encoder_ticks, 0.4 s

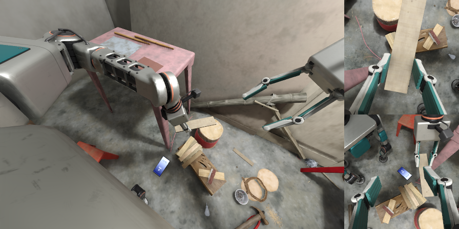R joints 134 32 -72 90 -88 111 -116, 606 -65 792, -46 51 -73, 63 76 13, 83. L joints 123 42 -92 132 84 -88 73, 578 112 571, 25 -24 -94, -71 -71 0, 43. Torso joints 15. Camera 342 37 1039, 45 28 -85, 53 -85 0
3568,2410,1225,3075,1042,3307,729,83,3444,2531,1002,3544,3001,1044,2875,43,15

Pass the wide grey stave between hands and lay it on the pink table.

3469,2398,1273,2957,1121,3252,783,71,3603,2558,1085,3554,3281,1001,2741,33,15
